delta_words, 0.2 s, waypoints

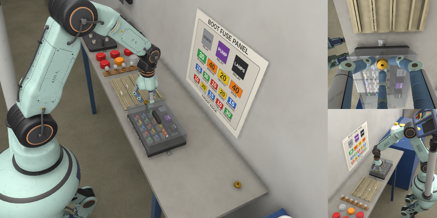R -23 777 869, 1 100 1, 99 0 -11, 34, tips 0 -25 147, 21 12 146, -21 13 146. Base. Camera 1753, 5 69 72, 100 -7 0

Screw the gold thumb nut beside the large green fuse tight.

R down 2 open 2t500499500i501501500m499501500 B500500500
